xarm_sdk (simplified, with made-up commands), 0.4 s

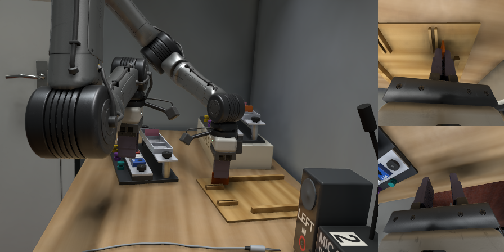R 146 -60 125, 0 0 -100, -33 -95 0, 34. L 395 -44 45, 0 0 -100, 28 96 0, 3. Camera -14 -864 362, 35 91 -21, 94 -34 6
right.set_servo_cartesian([145.7, -59.6, 124.7, 179.8, 0.1, -19.1])
right.set_gripper_position(309)
left.set_servo_cartesian([394.8, -44.5, 44.7, 179.8, 0.2, 163.5])
left.set_gripper_position(23)

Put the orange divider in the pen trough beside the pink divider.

right.set_servo_cartesian([146.1, -59.3, 124.8, 179.8, 0.1, -19.1])
left.set_servo_cartesian([370.7, 0.2, 112.7, 179.8, 0.0, 167.3])
left.set_gripper_position(0)
